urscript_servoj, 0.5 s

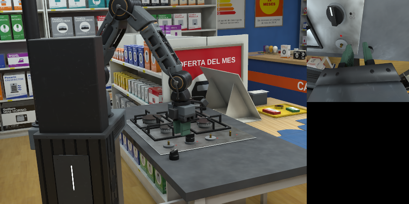R joints 106 28 121 1 31 -61, -42 -367 81, 1 0 -100, -72 -70 0, 27. Torso joints 574. Base. Camera -1248 -454 470, 96 15 -22, 14 -99 -5
servoj([1.8460, 0.4817, 2.1197, 0.0131, 0.5378, -1.0562])
rq_move(182)
set_torso([0.574])
set_base([0.000, 0.000, 0.0000])

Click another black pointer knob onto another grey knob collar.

servoj([2.0525, 0.5098, 2.0983, 0.0019, 0.5333, -1.6054])
set_base([0.000, 0.000, 0.0002])
